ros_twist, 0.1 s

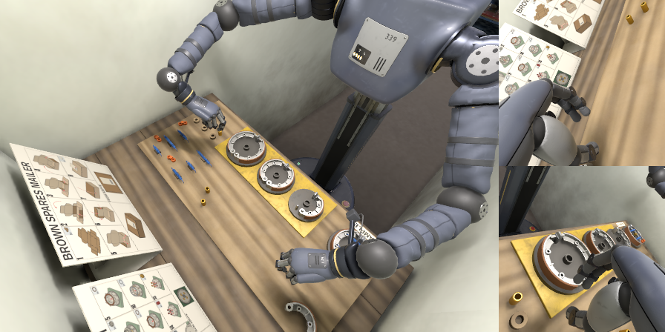R 479 -299 131, -6 11 -99, -54 83 12, 31, tips 15 24 124, 23 69 125, 6 70 126, -10 40 66, -21 39 59. L 616 237 132, 13 -4 -99, -66 74 -12, 35, tips 15 -21 124, 24 -72 125, 6 -72 125, -10 -40 66, -21 -39 60. Base. Camera 806 239 800, -39 -40 -83, -75 66 3

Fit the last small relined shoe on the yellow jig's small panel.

right_twist: {linear: {x: 0.095, y: -0.153, z: 0.029}, angular: {x: 0.27, y: -0.11, z: -0.27}}
right_gripper: {position: 0.031}
right_thumb: {thumb_x: 0.000, thumb_y: 0.000, thumb_z: 0.000}
right_index: {index_x: 0.000, index_y: 0.000, index_z: 0.000}
right_middle: {middle_x: 0.000, middle_y: 0.000, middle_z: 0.000}
right_ring: {ring_x: 0.000, ring_y: 0.000, ring_z: 0.000}
right_little: {little_x: 0.000, little_y: 0.000, little_z: 0.000}
left_twist: {linear: {x: 0.038, y: 0.024, z: -0.018}, angular: {x: 0.00, y: 0.10, z: 0.93}}
left_gripper: {position: 0.035}
left_thumb: {thumb_x: 0.000, thumb_y: 0.000, thumb_z: 0.000}
left_index: {index_x: 0.000, index_y: 0.000, index_z: 0.000}
left_middle: {middle_x: 0.000, middle_y: 0.000, middle_z: 0.000}
left_ring: {ring_x: 0.000, ring_y: 0.000, ring_z: 0.000}
left_little: {little_x: 0.000, little_y: 0.000, little_z: 0.000}
cmd_vel: {linear: {x: 0.000, y: 0.000}, angular: {z: 0.00}}
